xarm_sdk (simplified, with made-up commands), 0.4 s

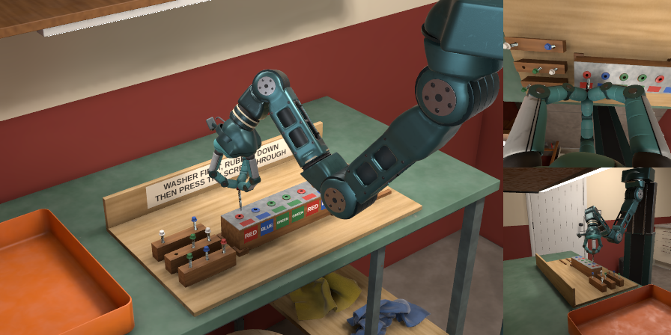R 527 -68 151, 0 0 -100, -79 -61 0, 4, tips 0 -10 136, 9 5 137, -9 5 137. Base. Camera -156 1149 987, 41 -77 -49, -88 -47 -1
arm.set_servo_cartesian([526.6, -68.2, 151.3, -180.0, 0.1, -52.5])
arm.set_gripper_position(21)
arm.move_thumb(0.0, -9.8, 136.4)
arm.move_index(9.0, 5.2, 136.6)
arm.move_middle(-8.9, 5.1, 136.7)
base.move(0.0, 0.0, 0.0)

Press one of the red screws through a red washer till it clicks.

arm.set_servo_cartesian([528.2, -64.8, 137.0, -180.0, 0.1, -52.5])
arm.set_gripper_position(0)
arm.move_thumb(0.0, 2.6, 126.9)
arm.move_index(-8.0, -5.3, 121.1)
arm.move_middle(7.6, -4.9, 121.2)
